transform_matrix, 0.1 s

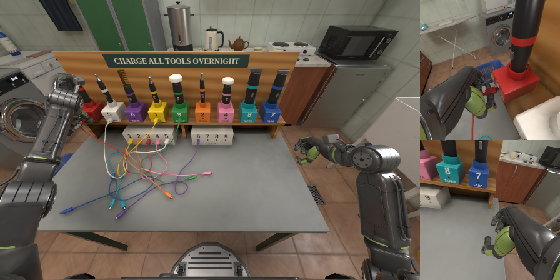R 447 -337 114, 17 42 -89, 96 -28 5, 17, tips 17 25 107, 17 69 107, 6 44 74, -10 40 66, -21 39 60. L 606 563 156, 44 1 -90, -5 -100 -3, 4, tips 17 -33 107, 18 -58 109, 6 -45 61, -10 -44 55, -22 -42 50. Base. Head 0 46. Camera 102 1 557, 70 0 -72, 0 -100 0
right matrix: 0.225 0.959 0.171 0.447 0.862 -0.277 0.424 -0.337 0.454 0.052 -0.889 0.114; gripper: 0.017; thumb: 0.017 0.025 0.107; index: 0.017 0.069 0.107; middle: 0.006 0.044 0.074; ring: -0.010 0.040 0.066; little: -0.021 0.039 0.060
left matrix: 0.899 -0.047 0.436 0.606 -0.056 -0.998 0.008 0.563 0.435 -0.031 -0.900 0.156; gripper: 0.004; thumb: 0.017 -0.033 0.107; index: 0.018 -0.058 0.109; middle: 0.006 -0.045 0.061; ring: -0.010 -0.044 0.055; little: -0.022 -0.042 0.050
base: 0.000 0.000 0.000
head: 0.000 0.801

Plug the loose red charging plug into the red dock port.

right matrix: 0.225 0.959 0.170 0.448 0.861 -0.277 0.426 -0.337 0.456 0.051 -0.889 0.114; little: -0.022 0.040 0.059
left matrix: 0.899 -0.048 0.436 0.607 -0.056 -0.998 0.007 0.564 0.435 -0.031 -0.900 0.151; gripper: 0.000; thumb: 0.019 -0.050 0.097; index: 0.022 -0.041 0.097; middle: 0.006 -0.045 0.062; ring: -0.010 -0.043 0.055
head: -0.002 0.800
